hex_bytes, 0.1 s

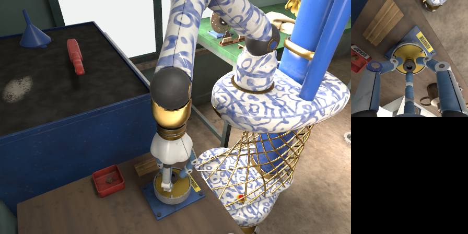R -9 494 372, 0 100 1, 74 1 -68, 34, tips 0 -25 147, 22 13 147, -22 12 146. Camera 1366, 0 64 77, 100 0 0

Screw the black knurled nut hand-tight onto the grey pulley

8008008007F980253AC1F800800800800800800800800800
